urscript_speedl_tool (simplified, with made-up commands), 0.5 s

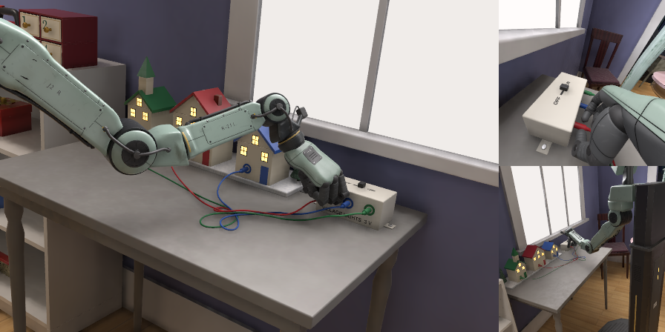R 229 527 1299, 19 93 30, 76 5 -65, 8, tips 21 38 128, 23 76 131, 8 53 84, -14 48 76. Base. Camera 1347, 3 33 94, 100 -9 0

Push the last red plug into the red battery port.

speedl(in_tool([-0.053, 0.006, -0.111, 0.00, 0.00, 0.00]), a=5)
rq_move(241)
set_thumb([0.000, 0.000, 0.000])
set_index([0.000, -0.002, -0.001])
set_middle([0.000, 0.000, 0.004])
set_ring([0.000, 0.000, 0.003])
set_base([0.000, 0.000, 0.000])
